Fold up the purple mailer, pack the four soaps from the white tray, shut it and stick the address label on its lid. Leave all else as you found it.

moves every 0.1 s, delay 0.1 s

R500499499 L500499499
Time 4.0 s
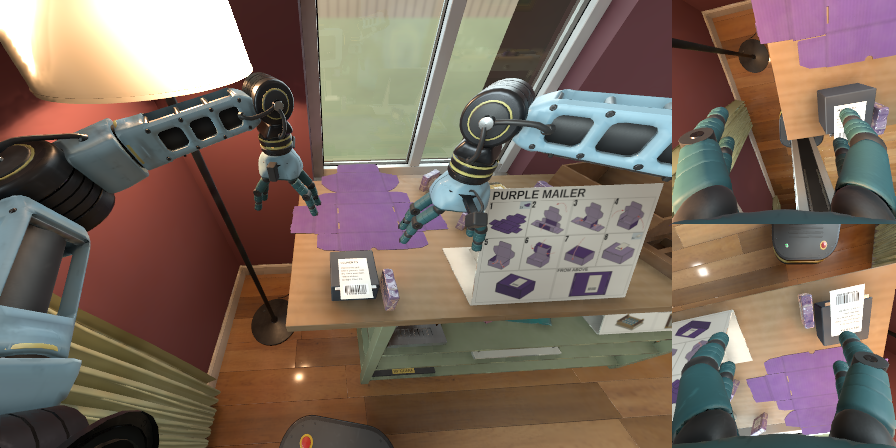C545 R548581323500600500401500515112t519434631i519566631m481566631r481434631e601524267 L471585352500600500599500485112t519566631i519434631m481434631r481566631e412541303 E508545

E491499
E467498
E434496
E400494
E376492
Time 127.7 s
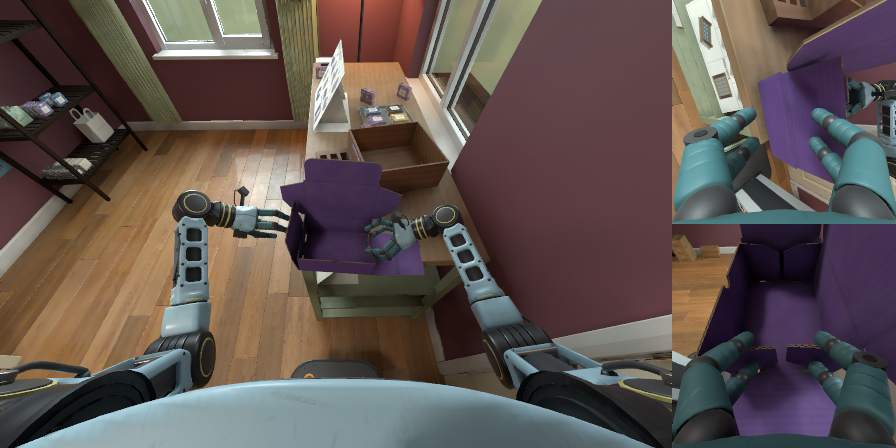C555 R527650338418558505506499600062t519462631i519539631m481537631r481463631e578613259 L458635343573564521568430479057t519536631i519463631m481464631r481537632e431617258 E500554

Rt499499500i500501500m500510501 Lr500499499
Rm500510500r500493500
L502500500m500501500
Ri500500499m500510500 L510498500501497500500t500496500i500506499m500506500r500495500
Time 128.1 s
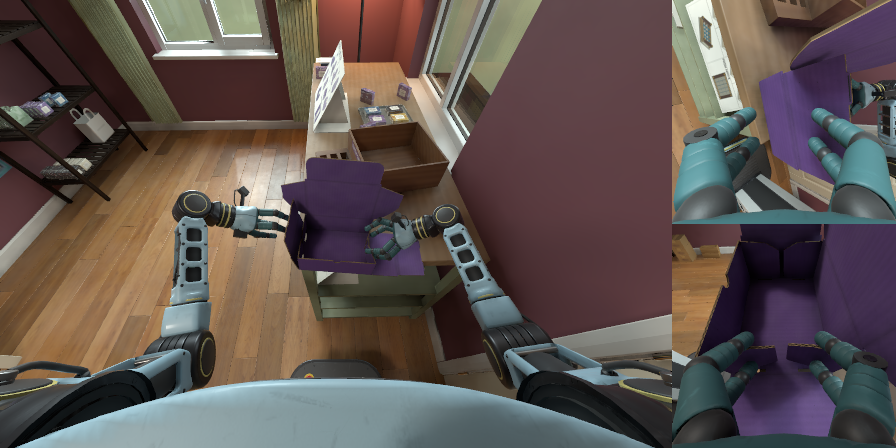C555 R527650338418558505506499600063t519461631i519540631m481538631r481462631e578613259 L458635343573564521568430479057t519536631i519463631m481464631r481536631e431617258 E500554

Ri500499500 L519498500503495499500t500492499i500512498m500512499r500489499
L525499499505490498500t500489499i500517497m500516498r500485498
L526502499506486498500t500502500i500497500m500497500r500503500
Ri500499500m500511500 L523504499507482497500t500506501i500492501r500510501
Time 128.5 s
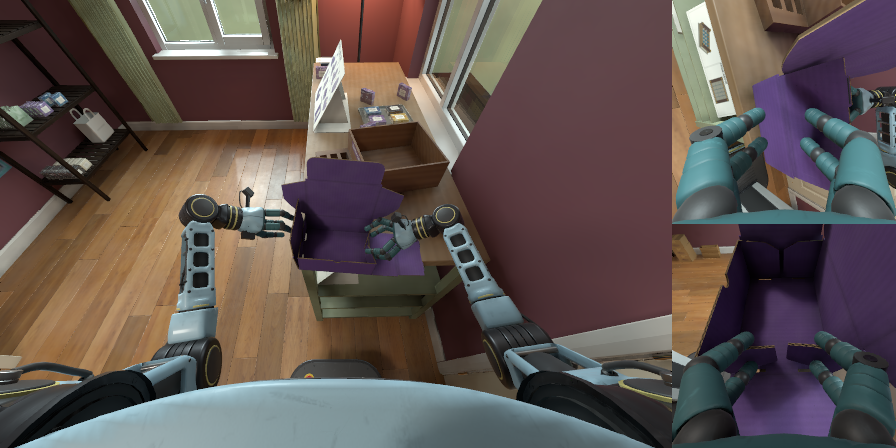C555 R527650338419558505506499600062t519461631i519540631m481538631r481461631e578613259 L463635343573563528568430481036t519528630i519475630m481475630r481525630e434618255 E500554

L520507499509480497500m500490501r500514501
Ri500498500 L516509499510478496500r500511501
Rt499500500m500510499 L515512501510478497500t500499500i500500501m500499500r500508501
Rr500495500 L514512502509481502500i500501500
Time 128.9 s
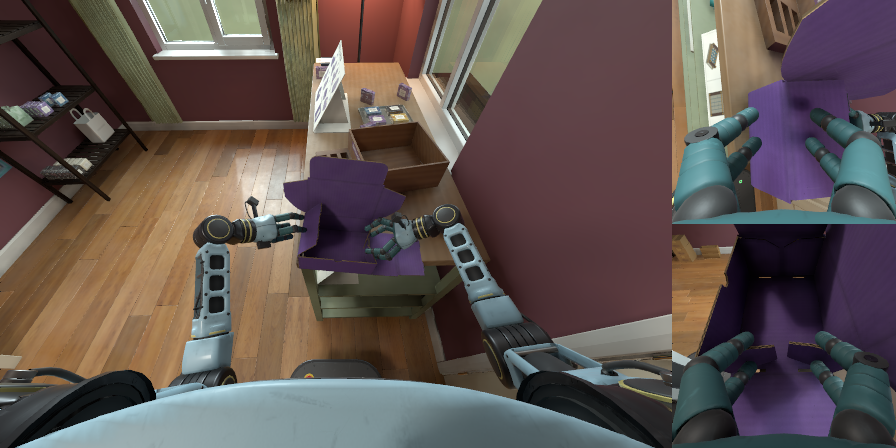C555 R527650338418558505506499600063t519461631i519540631m481539631r481460631e578613259 L469637343566556549569428489053t519535631i519466631m481466631r481534630e443620244 E500554

Ri500497500 L514511503507486509500r500504501e517498476
Ri500497500r500495500 L513509504505491516500r500502501e504499486
Rr500495500 L512508505504496521500t500497500i500503500m500503500r500498501
Ri500497500r500495500 L510508506503498524500r500496500
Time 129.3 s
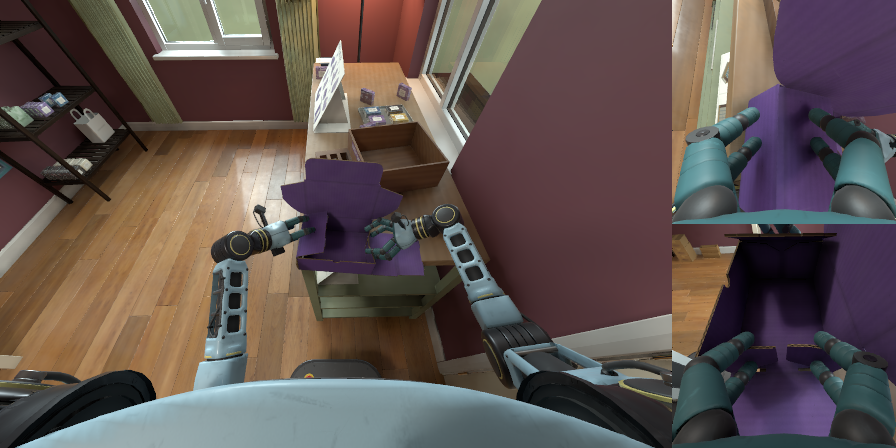C555 R527650338419558505506500600061t519462631i519539631m481538631r481461631e578613260 L473641344552558563577436495050t519533631i519467631m481466631r481539631e449620235 E500554

Rt498500500r500496500 L508508506502500525500
Rm500510500 L507508506501500525500r500495499
L506508505501500524500t500496500i500504500m500505500r500490500
L504510505501500520500t500493499i500510498m500510499r500490499
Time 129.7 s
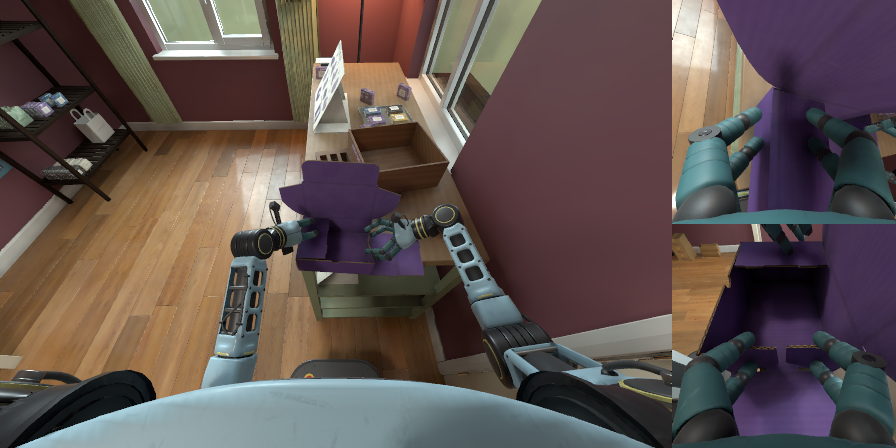C555 R527650338419558505506500600060t519462631i519538631m481538631r481461631e578613260 L475643346535568564591459494045t519531631i519469631m481469631r481535631e450620236 E500554

L502511505501500516500t500486497i500521494m500521495r500480496
Rt498498500r500496501 L499514505501500512500t500481493i500530488m500531488r500470490
L498515504501500509500t500483493i500527488m500532487r500470489
L499517503501500508500t500493497i500513495m500524491r500480493
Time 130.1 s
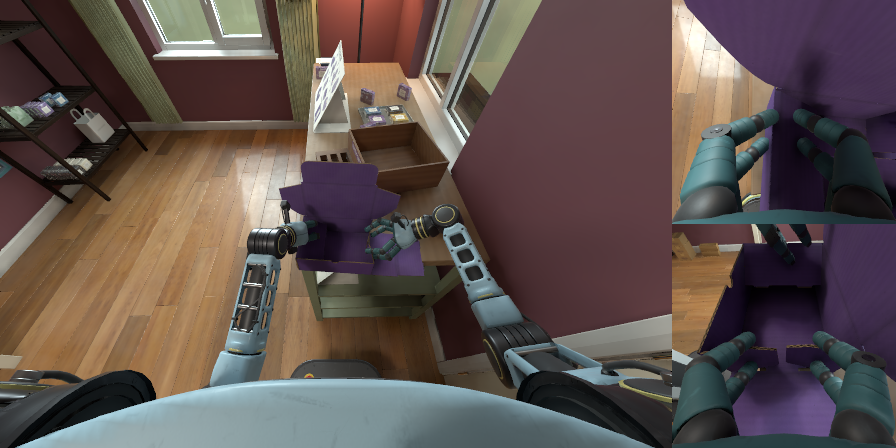C555 R527650338419559505506500600059t519463631i519538631m481538631r481461631e578613260 L475646348523572565597475494014t519517628i519487627m481477629r481523629e452620237 E500554

Ri500498500m500510501 L500516502500500509500t500512506i500483507m500494504r500505504
L503516502500500511500t500513507i500476510m500488507r500508505e495501504
L504516503499500514500t500512505i500473510m500486507r500509505e491502508
Rt499498499 L502510505501500514500t500504501i500486504m500493502r500505502e491501509
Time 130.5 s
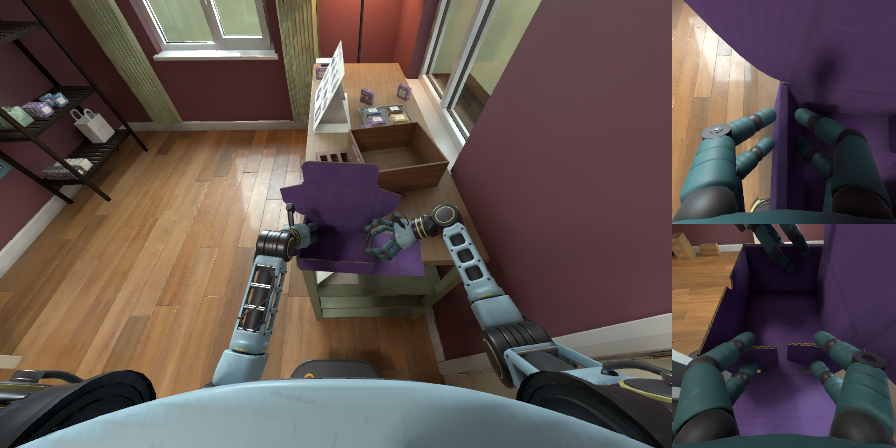C555 R527650338419559505506500600061t518462631i519539631m481539631r481462631e578613260 L474651349514574566599487494024t519520631i519479631m481479631r481523631e452620238 E500554

L501505503501500511500t500496500i500505500m500506500r500499500e496500507
L499503502501500507500t500495500i500509499m500509499r500497499
L498502501t500495500i500509499m500508499
Rr500497501 Lt500495500i500508499m500508499
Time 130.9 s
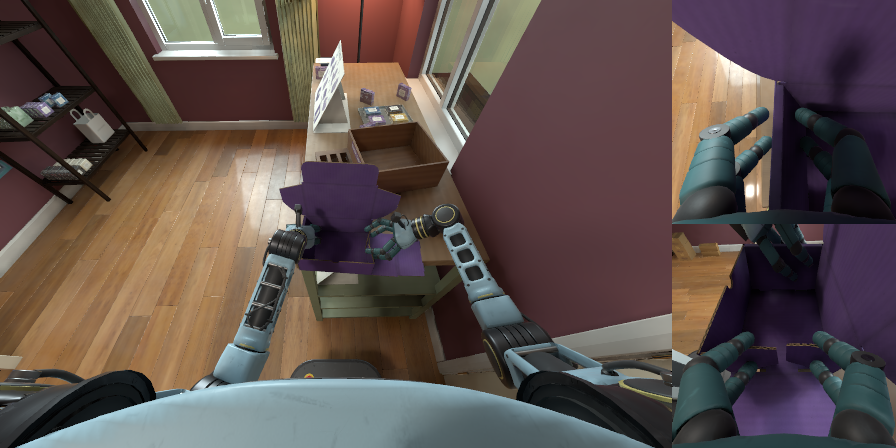C555 R527650338419559505506500600060t519462631i519538631m481538631r481461631e578613260 L475652349505574567600499493024t519518631i519478632m481481632r481526632e450620240 E500554

Ri500498499 L497501501t500495500i500507499m500507499r500497499
L497501500t500495500i500507499m500502499
L497501500t500501500i500506499
Rr500498500 L497501500i500503500
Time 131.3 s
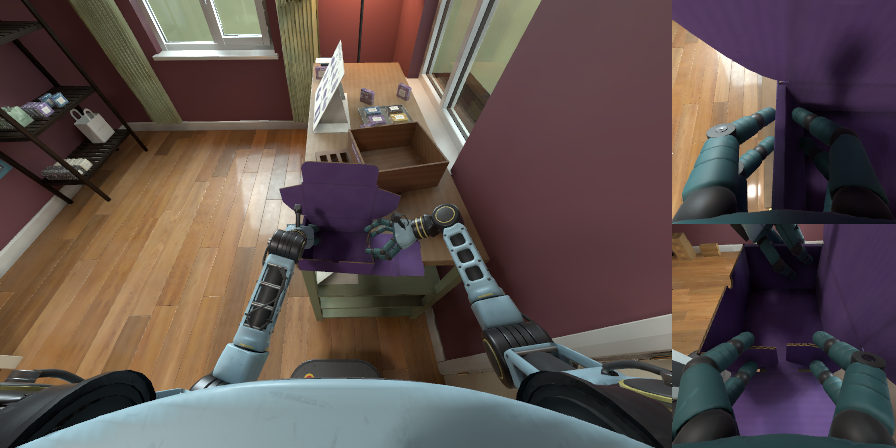C555 R527650338419559505506500600060t519462631i519538631m481538631r481461631e578613260 L474653350504574567600500493014t519515632i519485631m481485631r481525632e450620240 E500554

Ri500499499 Lt500489496i500514494m500516494r500484495
Rt498499500m500511500 Lt500478490i500526486m500529485r500469487
Lt500472485i500534477m500536477r500460479
Ri500499500 Lr500463480
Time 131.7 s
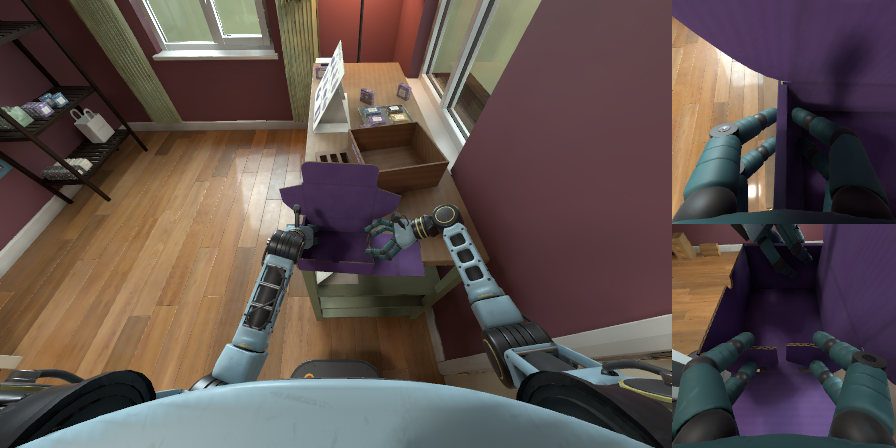C555 R527650338419559505506500600060t519462631i519538631m481538631r481461631e578613259 L473653350504574567600500493009t519514631i519488630m481488630r481522631e449620240 E500554

hold
Rr500498501 Lt500477488i500533478m500534477r500469483
Rt498498501 Lr500481490
hold
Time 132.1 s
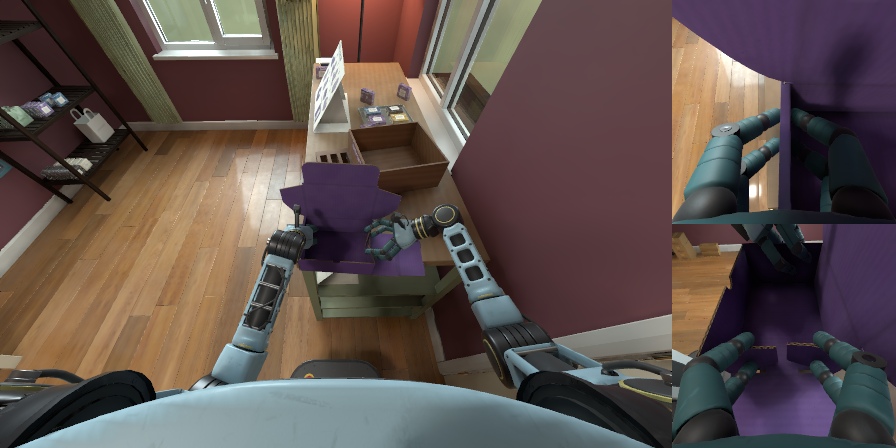C555 R527650338419559505506500600061t518462631i519538631m481538631r481461631e578613259 L473653350504574567600500493003t519510629i519491629m481491629r481510627e450620240 E500554

Rr500499501
hold
L501500500
Rt499499499m500511500
Rr500499500
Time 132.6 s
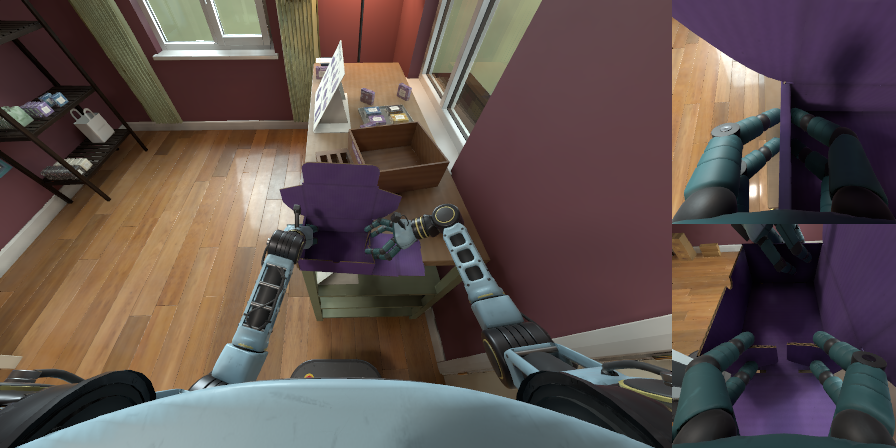C555 R527650338419559505506500600061t518462631i519538631m481538631r481461631e578613260 L473653350504574567600501493003t519510629i519492629m481492629r481511628e450620240 E500554

Lt499484493i500524486m500525485r500488495
Lt499488495i500519490m500520489r500494498
Lt499490496i500515492m500517491r500498499
Lt500492497i500512494m500514493r500501500
L501502500t500493498i500510496m500512495r500502501
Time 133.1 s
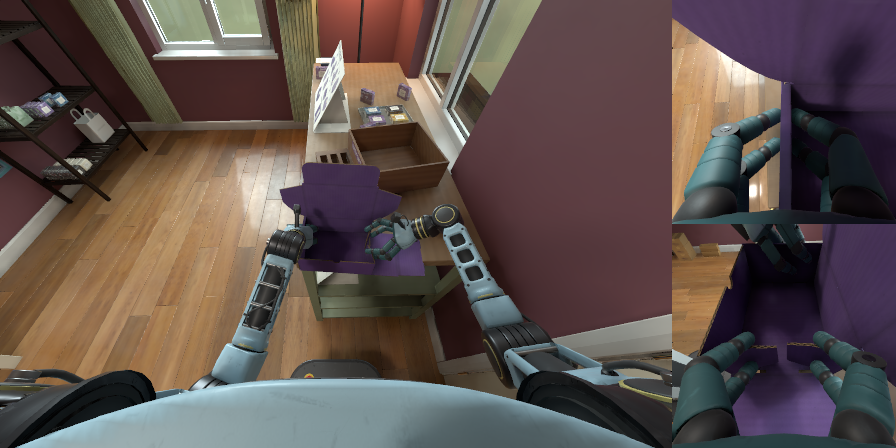C555 R527650338419559505506500600060t519462631i519538631m481538631r481462631e578613259 L473653350504574567600500493004t519511629i519491629m481491629r481512628e450620240 E500554

L501505500t500494498i500508496m500510495r500503501
L501508500i500507497m500509496r500503501
L501510500t500494498i500506497m500508496r500497498
L501512500i500505498m500507497r500497499
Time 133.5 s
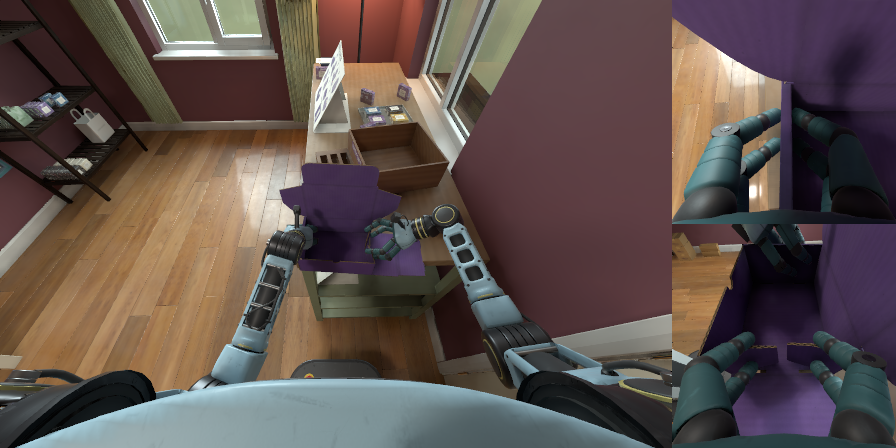C555 R527650338419559505506500600060t519462631i519538631m481538631r481462631e578613260 L473653350504574567600500493005t519512630i519491629m481491629r481515629e450620240 E500554

L501515500t499495499
R500504500 L501515501i500504499r500499500
Rt499497500 L501514501m500507498
L501512501
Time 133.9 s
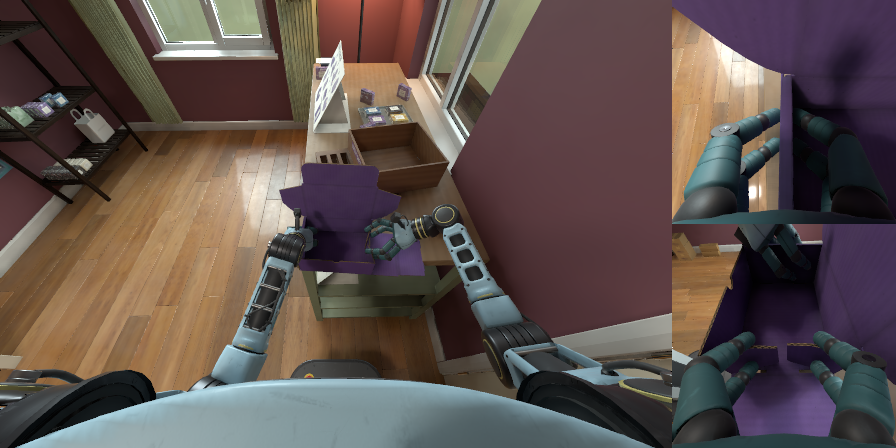C555 R527650338419559505506500600060t519462631i519538631m481539631r481462631e578613260 L473656350504574568600500493005t518512630i519491629m481491629r481513629e449620240 E500554

L500510500m500506498
Rm500510500 Lt500496498i500505498
Rr500497501
hold
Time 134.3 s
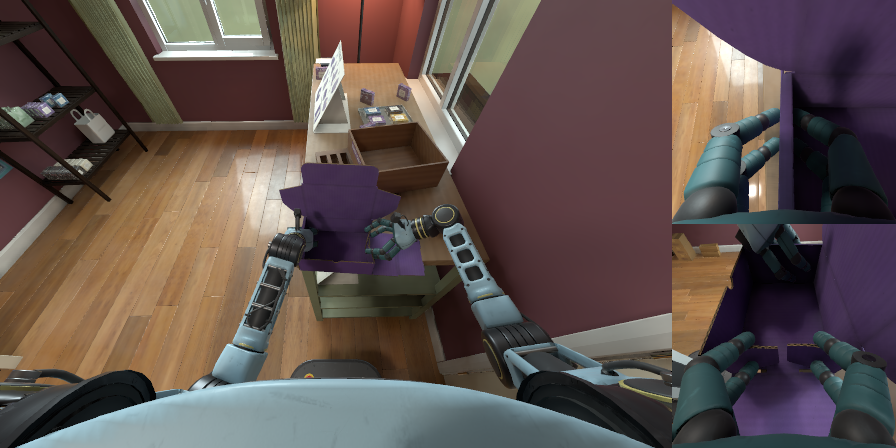C555 R527650338419558505507500600060t519462631i519538631m481539631r481462631e578613260 L473657350504574567600500493005t518512630i519490630m481491629r481513629e449620240 E500554

hold
Rt498497500 L500501501500500500500
hold
hold
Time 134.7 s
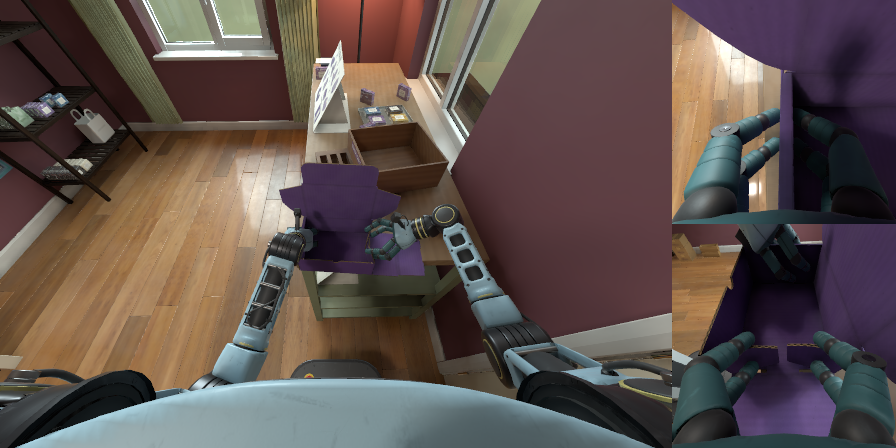C555 R527650338419558505506500600060t519462631i519538631m481539631r481462631e578613260 L473657350504575566600500493005t519512630i519491629m481491629r481513629e449620241 E500554

Rm500510500r500497500
Ri500499499 L500500500500500500500
hold
Rr500497500
Rm500510500r500497500
Lm500505498
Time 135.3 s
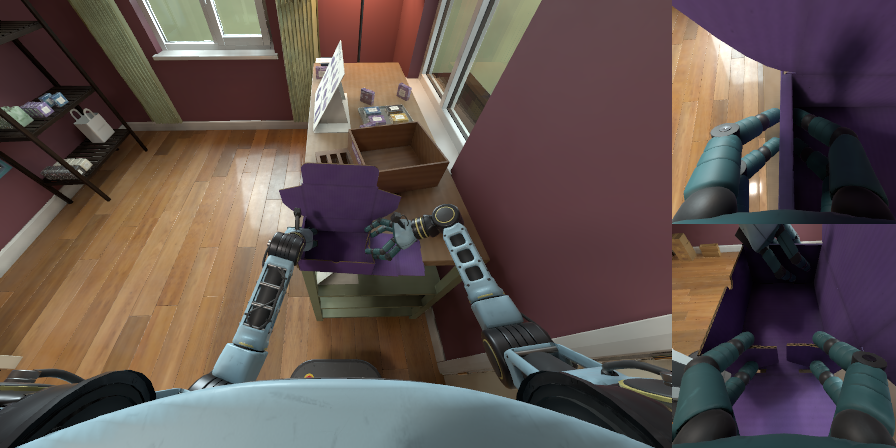C555 R527650338419559505506500600060t518461631i519538631m481538631r481462631e578613259 L473657349504575566600500493005t519512630i519491629m481491629r481514629e449620240 E500554

Lt500498500i500502499m500503499r500499500
Lt500501500i500499500m500499500r500501500
Ri500501500 Lt500502500i500498500m500498500r500502500
Lt500504500i500496500m500496500r500505500
Lt500513500i500485500m500485500r500513501
Rr500497501 Lt500525500i500474501m500473501r500525502
Lt500533501i500464501m500464501r500535502
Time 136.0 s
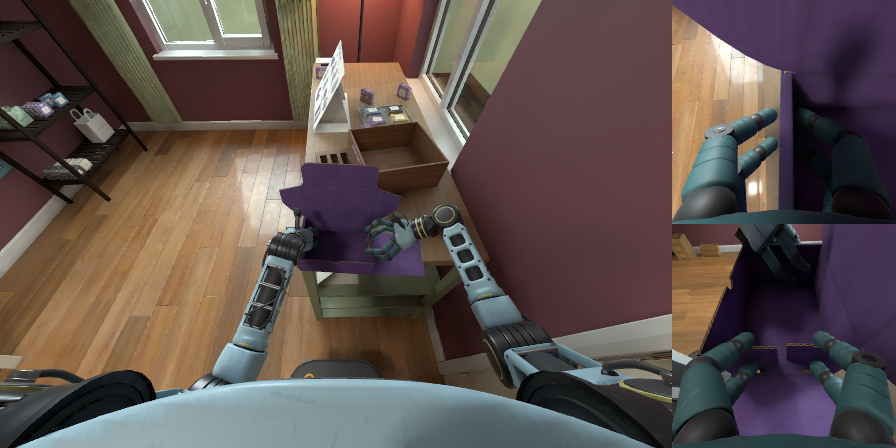C555 R527650338419558505506500600061t518461631i519538631m481538631r481462631e578613259 L473657349504575566600500493023t519521630i519482630m481482630r481522630e449620240 E500554

Lt500533501i500462501m500462501r500536502
Li500471500m500471500r500526500
Rt499498499 Lt500514499
hold
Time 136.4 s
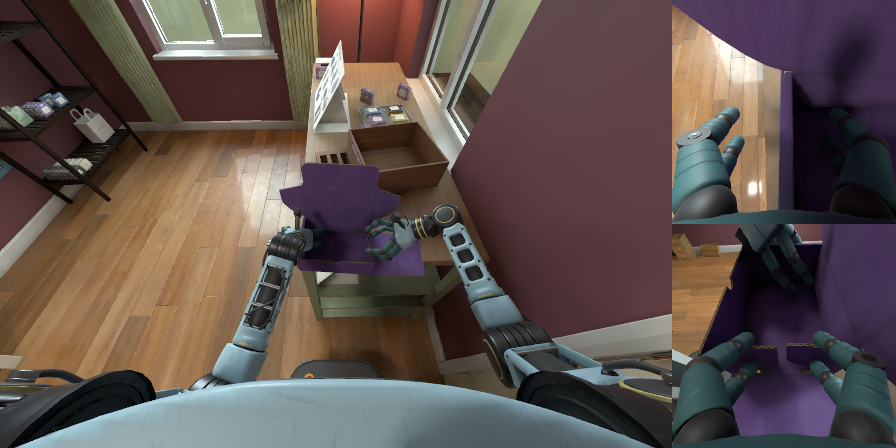C555 R527650338419558505506500600061t518461631i519538631m481538631r481462631e578613259 L473657349504575566600500493099t519557632i519443632m481443632r481558632e449620240 E500554

Rm500510501
L501499501501500500500
Rt499498500 L503496501
R505499498 L505494500498499500500
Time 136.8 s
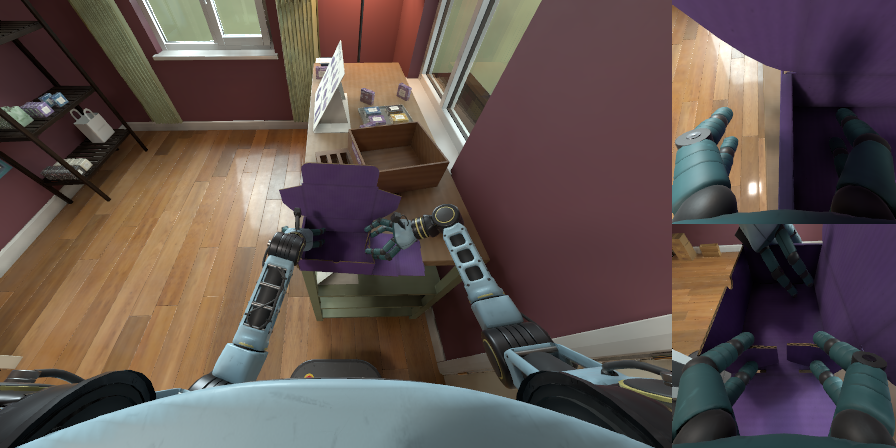C555 R527650338419559505506500600061t519461630i519538631m481538631r481462631e578613260 L473657350504575566600500493107t519562631i519438631m481438631r481562632e449620240 E500554

R513491495 L505493497493498500500
R515488495m500510500e516496495 L504495496491498500500
R511489496e523492498 L502496496
R505493497t500502500i500498500m500503499r500501499e528487502 L501497496497499500500
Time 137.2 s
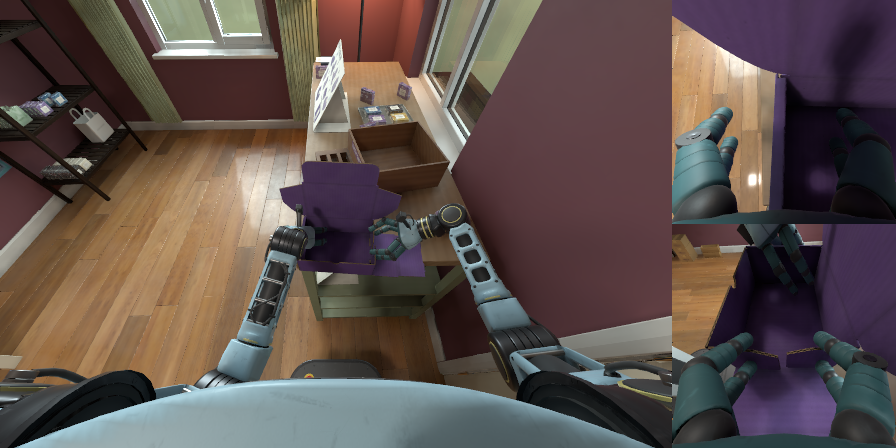C555 R530648336419558505506500600063t518460631i519539631m481546632r481460632e580613257 L474655348503579561600500494107t519562631i519438631m481438631r481562632e451619241 E500554

R503495496501500501500t501507500i500491500m500491500r500509499e530484503 L500499497498499500500
R514488492501502501500t501505500i500495500m500497499r500504499e531485493 L501500495492497500500e496499512
R527481486501505502500t501505501i500495500m500496500r500505500e532488479 L502501492486495500500e497498520
R532486479501511504500t500505500i500495500m500496499r500505500 L503501489481494500500e496497526
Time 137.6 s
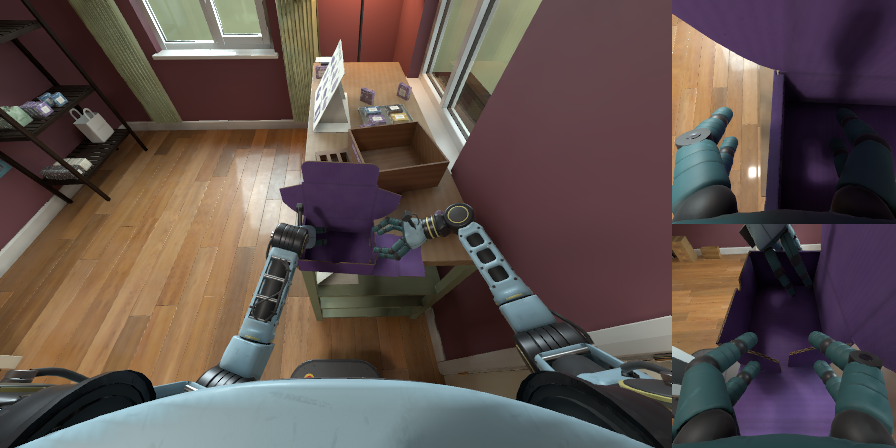C555 R533645335418557506507499600052t519465631i519533631m481543631r481464631e590609257 L475655347502583556600500496107t519562631i519438631m481438631r481562632e452619242 E500554

R529497474503517505500t500505500m500495500 L503502488481494500500e497496526
R523508471503521506500t500505500i500495500m500495500r500505500 L502508490486496500500e497497520
R520513470504523506500t500505500i500495500m500495500r500505500 L500515494491498500500
R519515470504524507500t500505500i500495500m500495500r500505500 L499520497495499500500
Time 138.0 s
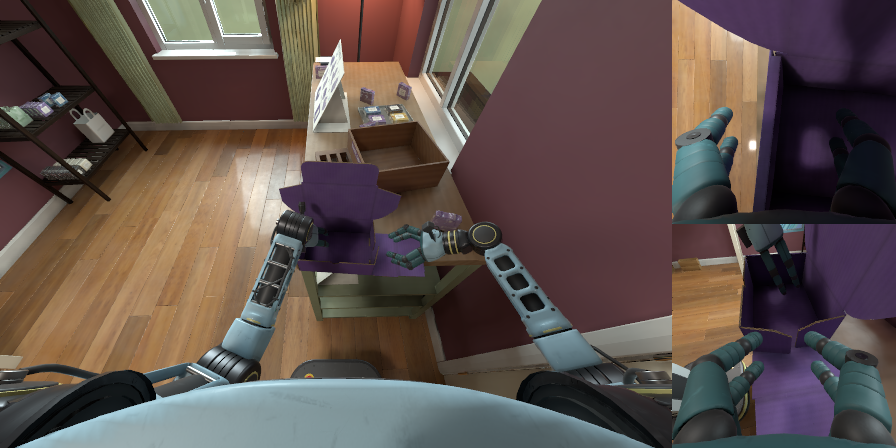C555 R542644328418553523526498597042t519471631i519529631m481539631r481469631e597607242 L476656344499592540600500503107t519562631i519438631m481438631r481562632e451618250 E500554

R519516470504524507500t500505500i500495500m500495500r500505500 L498519499
R519517471504525507500t500505500i500495500m500495500r500505500 L499514499
R519518471504525506500t500505500i500495500m500495500r500505500
R519518472503525506500t500505500i500495500m500495500r500505500
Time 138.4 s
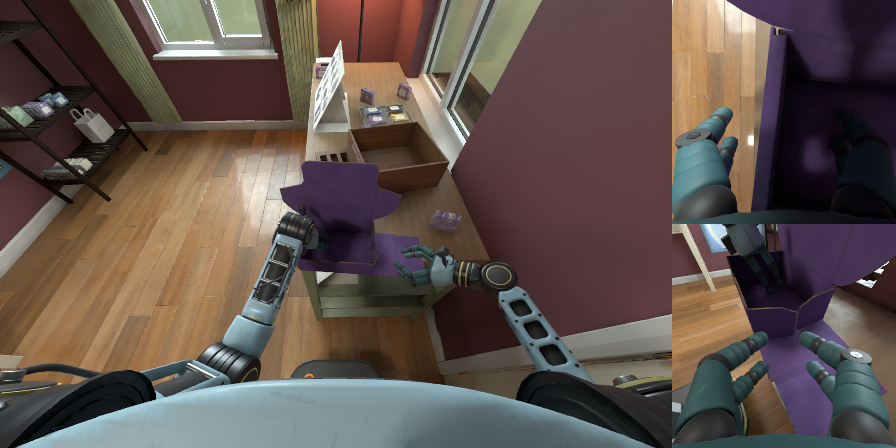C555 R548648320423546544548496588031t519476631i519524631m481534631r481474631e595607222 L476660344500593537600499503107t519562631i519438631m481438631r481563631e451618252 E500554

R519518472503525506500t500505500i500495500m500495500r500505500
R519518473503525506500t500504500i500495500m500495500r500505500 Lr500498501
R518520474504525506500t500504500i500495500m500495500r500505500 Lr500497501
R515527481505524505500t500504500i500495500m500495500r500505500
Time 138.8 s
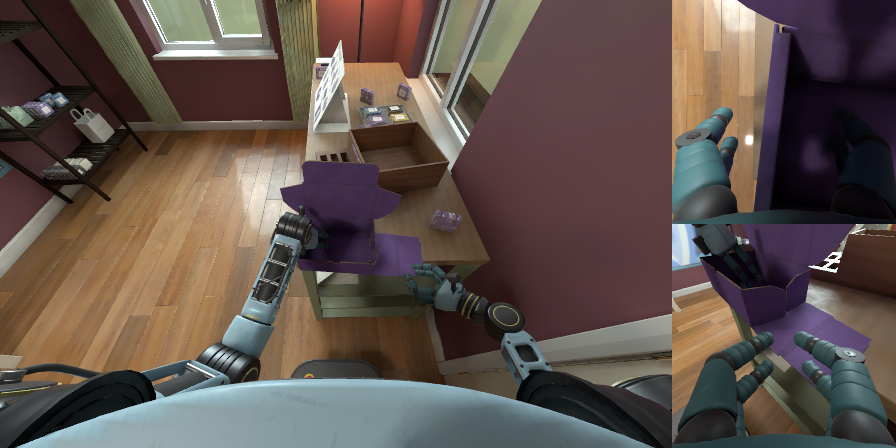C555 R554654312435538566571498571020t519482631i519518631m481528631r481480631e585606205 L476661344502593537600497503107t519562631i519438631m481438631r481563631e451618252 E500554

R512533488505524505500t500504500i500495500m500495500r500505500
R508539496505524505500t500504500i500495500m500495500r500505500 Lr500497501
R505540500505523504500t500504500i500495500m500495500r500505500
R502534502504519503500t500504500i500495500m500495500r500505500
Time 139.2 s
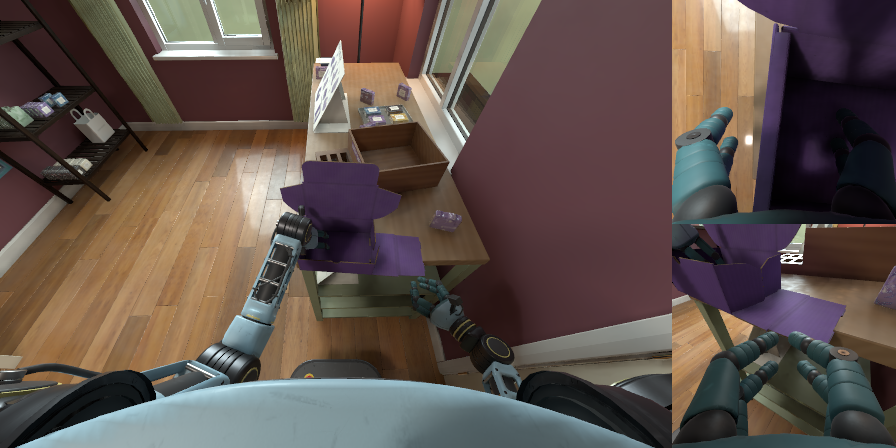C555 R560665308456530585589499546008t519488631i519512631m481522631r481486631e568608198 L476661344502593537600497504107t519562631i519438631m481438631r481563630e451618252 E500554

R501526502503514502500t500505500i500495500m500495500r500505500
R500515501t500505500i500495500m500495500r500505500
Rt500505500i500496500m500495500r500505500 Lr500496502
Rm500495500r500505500
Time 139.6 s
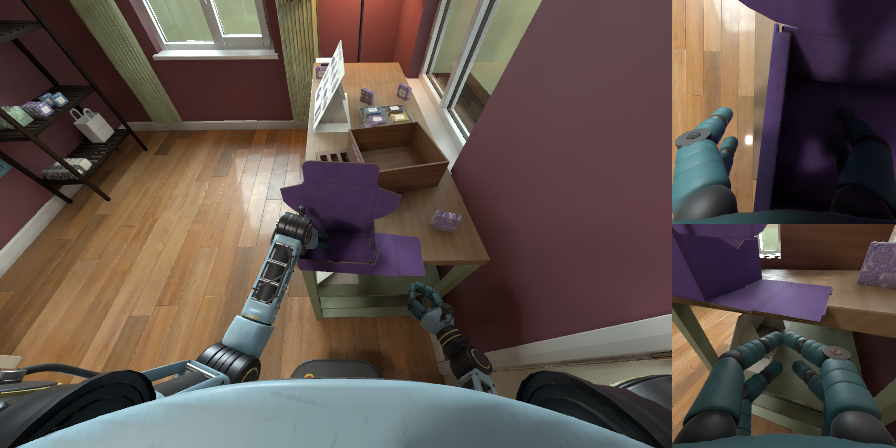C555 R560673308468525591595500533000t519493631i519507631m481517631r481492631e555612202 L476661344502593537600497504107t519562631i519438631m481438631r481563630e451618252 E500554

Rm500495500
Rm500495500 Lr500495502
Rm500495500
Rm500495500
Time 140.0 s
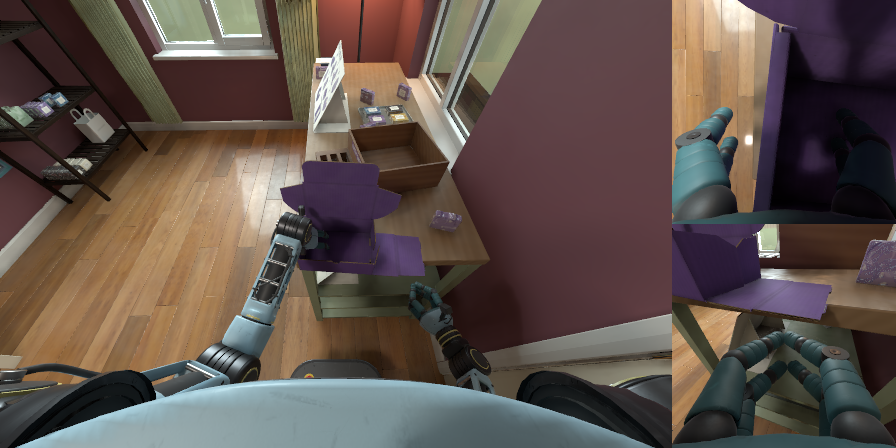C555 R560673308469526592595500532000t519494632i519507632m481511631r481496631e554612202 L476661344502593537600497504107t519562631i519438631m481438631r481563631e451618252 E500554

Rm500495500
hold
Rt500505498i500492497m500495497r500506497 Lr500495503
R501500501m500495497 Lr500494503
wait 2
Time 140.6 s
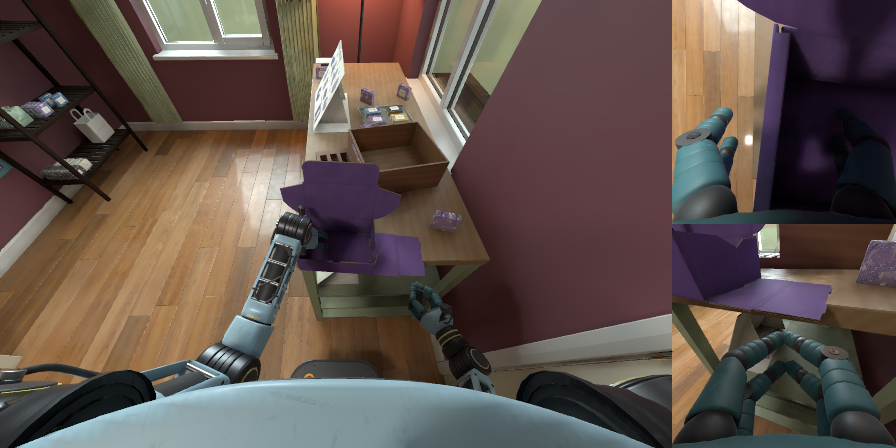C555 R560673308469526591595500532000t519494632i519506632m481508631r481496631e554612203 L476661344502593537600497503107t519562631i519438631m481438631r481563631e451618252 E500554

R501500509 Lr500494502
R501500518t500504498i500494497r500505498
R501499524500501500500
R502496525
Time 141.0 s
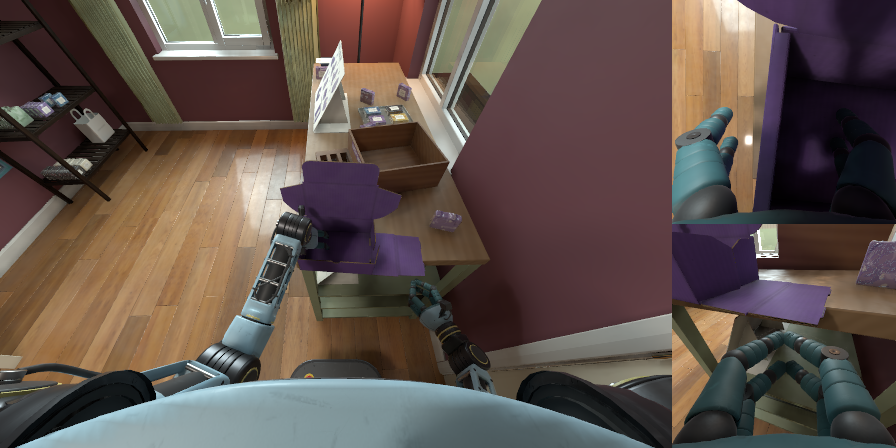C555 R561673312469525592595500532000t519494631i519506632m481508631r481496631e555613204 L476661344502593537600496503107t519562631i519438631m481438631r481563631e451618252 E500554

R502486519499499500500t500503498m500496498
R501475512498496499500i500494497 Lr500494501
R500469508497490498500
R499469508496484497500t500508497i500489494m500490495r500511495
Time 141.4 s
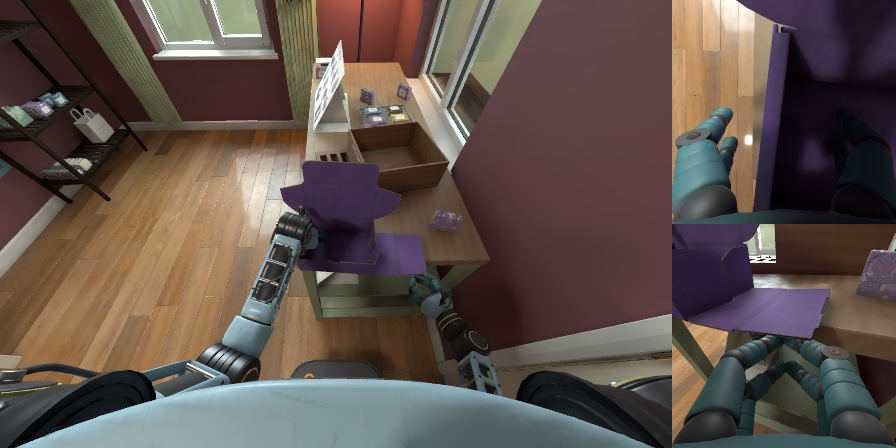C555 R561669317468526591594500533000t519494631i519506631m481508631r481496631e558614206 L476661344502593537600496503107t519562631i519438631m481438631r481563631e451618252 E500554

R498471510495479497500t500517491i500475485m500476486r500524485 Lr500493502
R497474510494476496500t500525484i500465473m500465475r500534473e562490514
R495476511494475496500t500525484i500464473m500465475r500534473e559490521
R494477511494475496500t500524485i500465473m500466475r500533474e553490527
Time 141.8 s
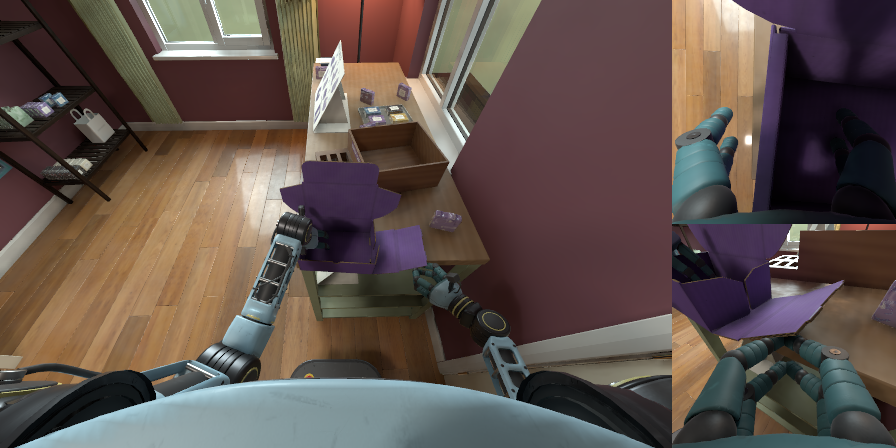C555 R560659320449533579584499554000t518495630i519505631m481507630r481498630e575611206 L476661344502593537600497504107t519562631i519438631m481438631r481563630e451618252 E500554

R493477512494476496500t500516490i500474482m500475484r500524483e546491532
R491476514494478497500t500503497i500491494m500490495r500506495e539491535 Lr500493503
R487473518492487501500t500481501i500518500m500516501r500480501
R483472522490497505500t500487502i500511501m500508501r500488501
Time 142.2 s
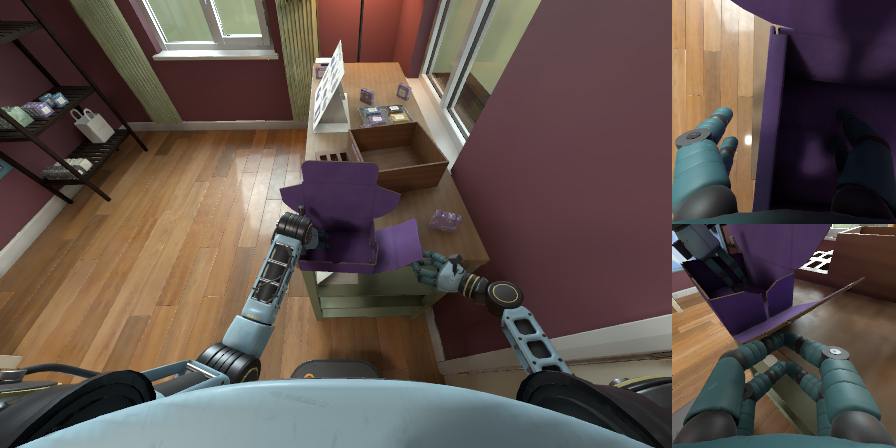C555 R557652323432540562567500574000t518494630i519505630m481507630r481496630e590608215 L476661344502593537600497504107t519562631i519438631m481438631r481563631e451618252 E500554

R480474522488507509500t500479501i500520501m500518501r500480501
R480480520487513511500t500472499i500524501m500523500r500475500 Lr500492503
R480486516486515512500t501470497i500523500m500522500r500477500
R480491512486516513500t501475497i500515500
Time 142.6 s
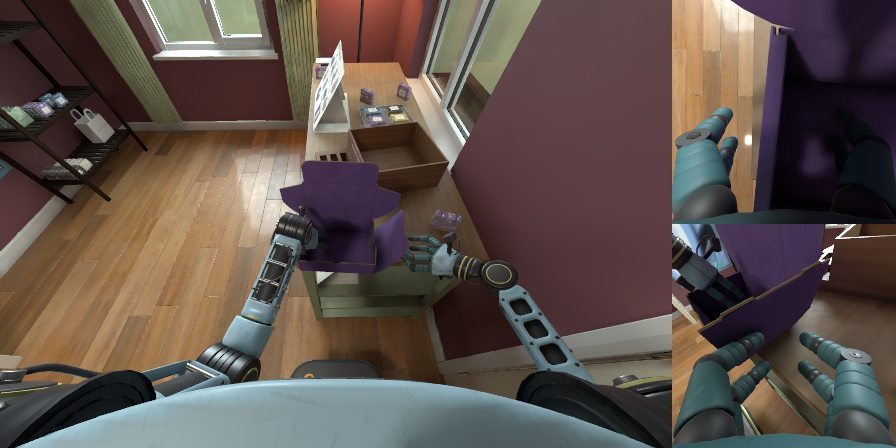C555 R551644330432542560571516568046t518466631i519528632m481528631r481472631e595607222 L476661344502593537600496504107t519562631i519438631m481438631r481563631e451618252 E500554

R480494510486516513500
R479494508486517513500t500501501i500498500m500498500r500502500
R479491508485517513500t500513502
R478485507485517513500t500509502i500494499m500494499r500506499
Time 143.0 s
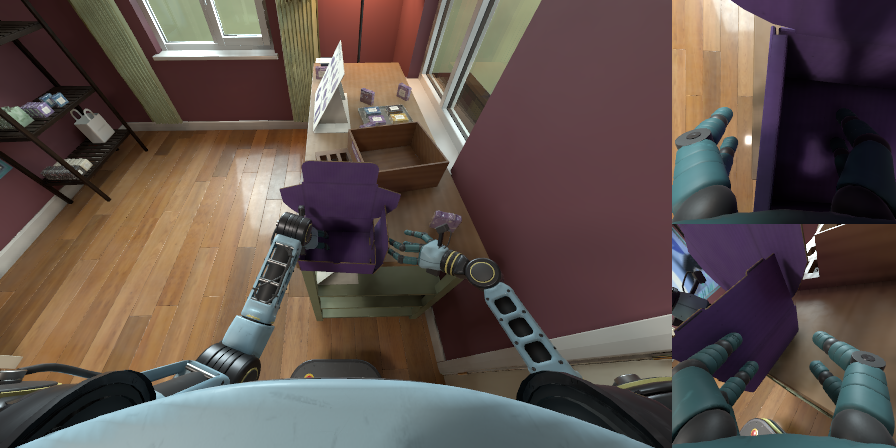C555 R545642334437543565578537551069t519452629i519537631m481537631r481463631e594609223 L476661344502593537600496504107t519562631i519438631m481438631r481563631e451618252 E500554

R477481506485516513500t500515500i500480496m500480496r500519496 Lr500491502
R477480506485516513500t500523497i500466490m500466490r500534490
R479487506486517513500t500524496i500470490m500470490r500530490
R480495506485517513500t500496502i500514503m500515503r500486503
